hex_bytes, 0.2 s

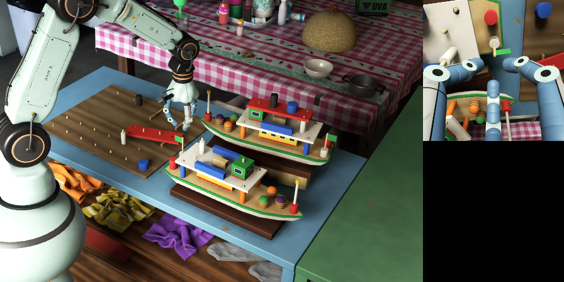R -63 914 1400, 0 100 0, -36 0 93, 28, tips 0 -22 147, 18 11 147, -19 11 147. Base. Camera 1124, 1 57 82, 100 -3 0

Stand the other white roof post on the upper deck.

9219E08A57EF8038EACD4800800800800800800800800800800800800
